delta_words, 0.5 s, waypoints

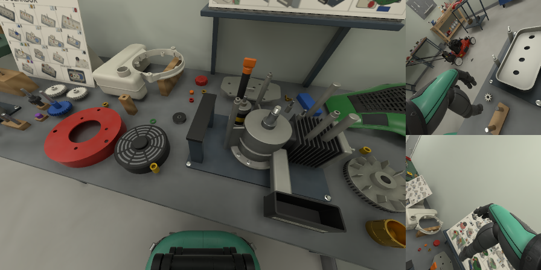R 115 -205 248, -21 87 45, -37 -50 79, 96, tips 15 -12 123, 21 106 124, 4 106 125, -13 107 122, -28 104 102. L -678 273 257, -1 100 -1, 73 1 68, 49, tips 15 -15 125, 23 -79 126, 6 -78 125, -10 -40 66, -22 -39 59. Base. Head 0 35. Camera 363, 0 81 59, 100 0 0

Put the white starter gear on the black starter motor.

R right 0t500500500i500500500m500500500r500500500l500500500 L left 6 down 55 away 3 cw 1 open 1t500500500i500500500r500500500l501499500 B500500500 E500500
